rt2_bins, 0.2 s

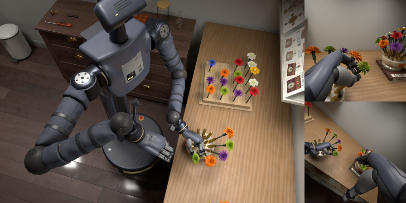R 442 -221 1240, 0 -1 -100, 87 49 0, 96, tips 15 -12 123, 21 106 124, 4 106 125, -13 107 122, -28 104 102. L 555 -36 963, 57 -49 -66, -81 -49 -33, 6, tips 15 -37 124, 24 -58 125, 6 -57 125, -10 -43 56, -22 -42 51. Base. Camera 650 -461 2076, -36 40 -84, 75 66 -1

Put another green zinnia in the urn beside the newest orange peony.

0 128 128 128 128 128 128 0 128 128 128 128 128 128 128 128 128 128 128 128 128 128 128 128 128 128 128 128 128 224 128 131 128 128 125 128 128 125 128 128 128 128 128 128 128 128 128 128
